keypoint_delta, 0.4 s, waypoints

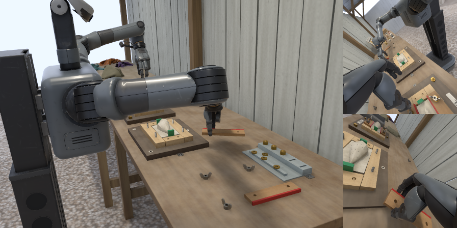R 134 464 1139, 0 100 1, 17 -1 99, 39, tips 16 15 124, 26 70 125, 6 71 124, -14 42 57. L -173 300 1561, 0 100 0, -36 0 93, 71, tips 16 -3 123, 27 -90 125, 6 -90 125, -13 -40 66. Base. Camera 542, -2 32 95, 100 6 0

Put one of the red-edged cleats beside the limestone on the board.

R483493511516500514484500485t506541487i498478493m500481493r500499500 L500500500498500504501500495t500500500i500500500m500501500r500500500 B500500500
